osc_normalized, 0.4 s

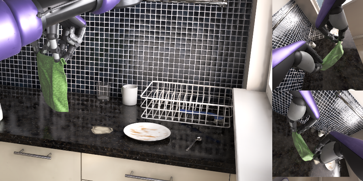R 536 292 315, -11 -6 -99, 90 42 -12, 0, tips 26 66 218, 42 90 219, 11 91 219, -18 75 98, -39 73 89. L 517 486 315, -12 3 -99, -96 25 12, 0, tips 27 -66 218, 42 -90 220, 11 -92 219, -18 -75 98, -39 -74 89. Camera -12 -1170 614, 52 81 -27, 85 -53 4

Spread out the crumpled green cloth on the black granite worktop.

[0.001, 0.000, 0.000, 0.000, 0.000, 0.000, 1.00, 0.000, 0.000, 0.000, 0.000, 0.000, 0.000, 0.000, 0.000, 0.000, 0.000, 0.000, 0.000, 0.000, 0.000, 0.000, 0.001, 0.000, 0.000, 0.000, 0.000, 0.000, 1.00, 0.000, 0.000, 0.000, 0.000, 0.000, 0.000, 0.000, 0.000, 0.000, 0.000, 0.000, 0.000, 0.000, 0.000, 0.000]
